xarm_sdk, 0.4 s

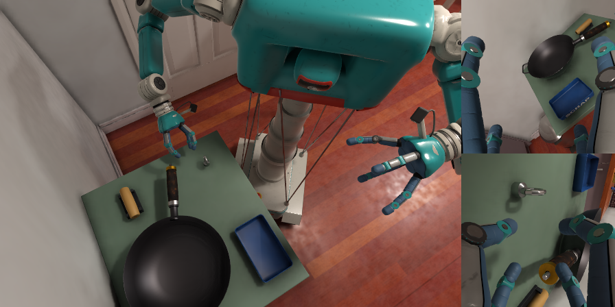R 283 -338 72, 61 56 -56, 77 -26 58, 61, tips 0 -37 123, 37 0 123, 0 37 123, -37 0 123. L 394 110 370, 46 -82 -34, -84 -52 13, 126, tips 0 73 123, 73 0 123, 0 -73 123, -73 0 123. Camera 643 -123 881, -42 -7 -90, -20 98 1
right.set_servo_cartesian([282.7, -337.8, 72.4, 133.7, -36.1, 103.0])
right.set_gripper_position(409)
right.move_thumb(0.0, -36.8, 123.2)
right.move_index(36.7, 0.0, 123.1)
right.move_middle(0.0, 37.3, 123.0)
right.move_ring(-36.7, 0.0, 123.0)
left.set_servo_cartesian([393.9, 109.5, 370.4, 159.4, -68.8, -39.0])
left.set_gripper_position(850)
left.move_thumb(0.0, 72.7, 123.1)
left.move_index(72.8, 0.0, 123.1)
left.move_middle(0.0, -72.8, 123.1)
left.move_ring(-72.8, 0.0, 123.1)

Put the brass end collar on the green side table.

right.set_servo_cartesian([290.6, -371.5, 70.6, 101.0, -42.8, 108.7])
right.set_gripper_position(412)
right.move_thumb(0.0, -37.3, 122.7)
right.move_index(36.3, 0.0, 123.0)
right.move_middle(0.0, 37.3, 122.5)
right.move_ring(-37.3, 0.0, 122.6)
left.set_servo_cartesian([393.6, 109.7, 370.3, 159.4, -68.8, -38.9])
